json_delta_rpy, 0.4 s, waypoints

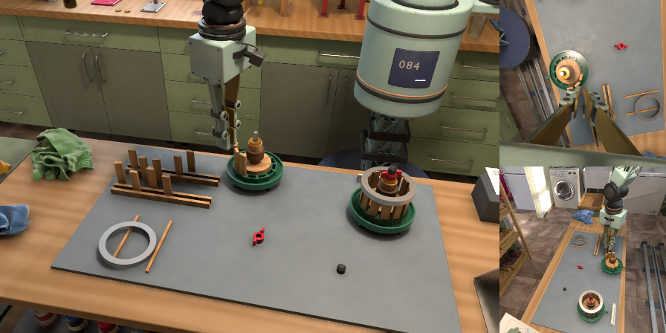R 603 -471 149, 0 1 -100, 93 -38 0, 14. Camera 1368 -293 687, -77 -12 -62, -17 99 1

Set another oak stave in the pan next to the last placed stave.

{"arm": {"position": {"x": -16.8, "y": -79.2, "z": -18.3}, "rotation": {"roll": -0.3, "pitch": -0.1, "yaw": 8.7}}}
